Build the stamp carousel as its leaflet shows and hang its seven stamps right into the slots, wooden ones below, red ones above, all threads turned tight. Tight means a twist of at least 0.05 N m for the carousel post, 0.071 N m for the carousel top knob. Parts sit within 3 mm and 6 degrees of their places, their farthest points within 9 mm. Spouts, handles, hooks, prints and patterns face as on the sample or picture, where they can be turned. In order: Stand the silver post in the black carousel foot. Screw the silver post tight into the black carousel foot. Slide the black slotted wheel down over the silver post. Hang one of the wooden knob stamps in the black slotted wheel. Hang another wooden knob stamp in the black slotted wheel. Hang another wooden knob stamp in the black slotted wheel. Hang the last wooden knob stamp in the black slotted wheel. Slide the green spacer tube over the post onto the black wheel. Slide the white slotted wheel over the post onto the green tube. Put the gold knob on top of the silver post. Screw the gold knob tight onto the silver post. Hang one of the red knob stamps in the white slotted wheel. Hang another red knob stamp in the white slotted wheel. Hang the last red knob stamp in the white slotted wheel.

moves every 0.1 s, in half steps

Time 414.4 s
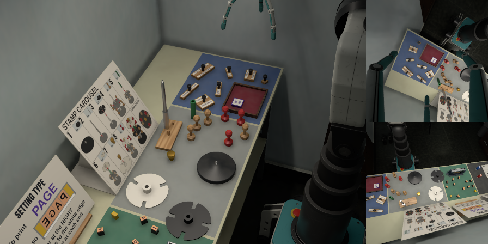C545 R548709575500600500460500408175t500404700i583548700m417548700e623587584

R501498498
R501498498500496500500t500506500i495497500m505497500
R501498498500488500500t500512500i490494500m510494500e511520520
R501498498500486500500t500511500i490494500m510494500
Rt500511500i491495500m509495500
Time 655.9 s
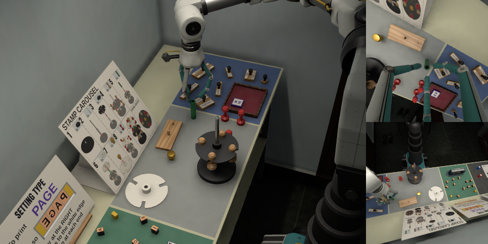C545 R497760546500600501541500591038t500475700i522513700m478513700e581673574

hold
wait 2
R501504496t500505500i496497500m504497500
R499510496
R499524496t500503499i497498499m503498499
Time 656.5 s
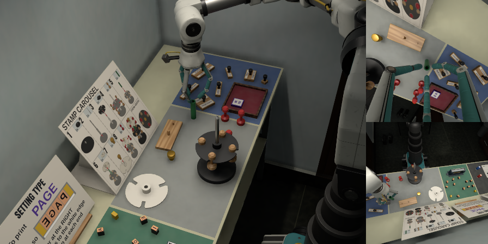C545 R497761546500600501541499591030t500479700i519511699m481510700e581673573

R500536498t500507498i492495498m508496498
R501546498t500500501i499500500m501500500
R501548498t500498501
R501540498500502500500
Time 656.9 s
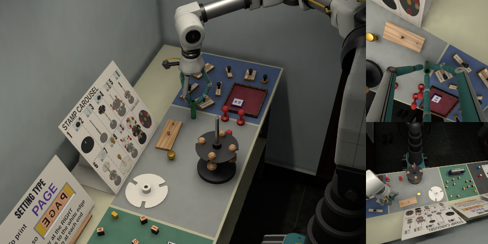C545 R497767546500600501541499591025t500481700i516509699m484509699e580676573

R500530498
hold
R501508498500500500500
hold
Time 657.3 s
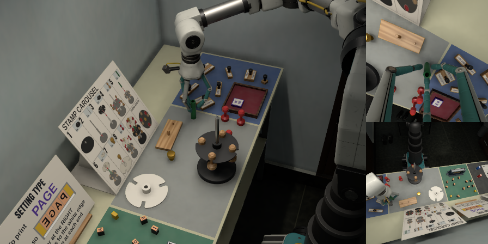C545 R497771546500600500542500591027t500480700i517510699m483510699e579678572

hold
hold
Rt500503500i498499500m502499500
Rt500509500i494496500m507496500
Rt500502500i499499500m501499500
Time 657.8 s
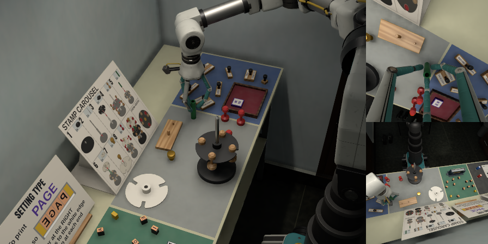C545 R497771546500600500541500591020t500484700i514508699m486508699e579678572

R500496498500502500500t500505498i493496498m507496498
Rt500509497i488493496m512493496
Rt500512496i486492495m514492495
R501490498500500500500
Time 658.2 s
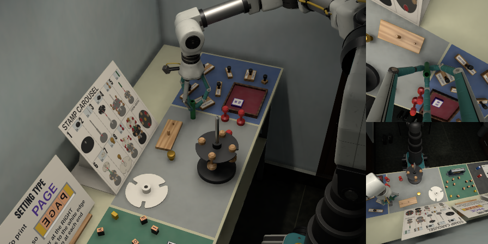C545 R497771546500600500542500591013t500487699i511507699m489507699e579678572

R501482498500498500500
R501464498t500510497
R501446496m512492495
R504416489e506464509
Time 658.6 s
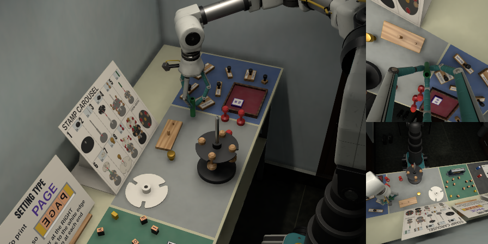C545 R497768546500600500541500591013t500487699i511507699m489507699e580676573

R507390478e509454510
R513374458e504448509
R518368436
R522370419
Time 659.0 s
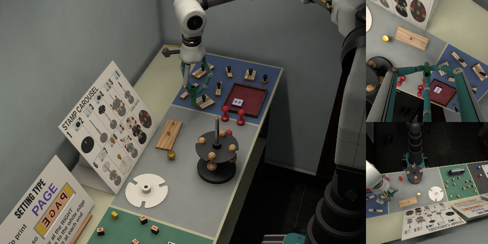C545 R498750541500600500541500591013t500487699i511507699m489507699e580669574

R524374408
R526378401
R529380397
R530384392
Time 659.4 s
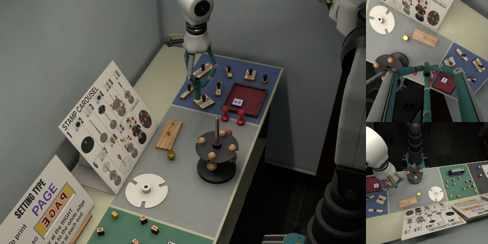C545 R502731526500600500541500591013t500487699i511507699m489507699e577662573

R532388390i488491495m512491495
R533392386
R534398383e447452475
R537408378
